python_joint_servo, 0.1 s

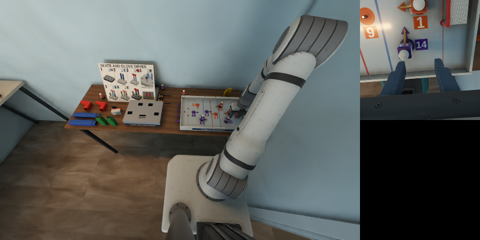R joints 26 35 119 0 25 -26, 468 -199 901, 0 0 -100, 0 -100 0, 44. Torso joints 567. Base. Head 3 58. Camera -8 154 1584, 53 2 -85, 5 -100 0
arm.servo_j([0.454, 0.614, 2.085, 0.000, 0.442, -0.453])
arm.gripper.move(0.044)
torso.move(0.567)
base.move(0.000, 0.000, 0.000)
head.move(0.046, 1.009)

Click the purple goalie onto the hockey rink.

arm.servo_j([0.577, 0.624, 2.050, -0.002, 0.467, -0.583])
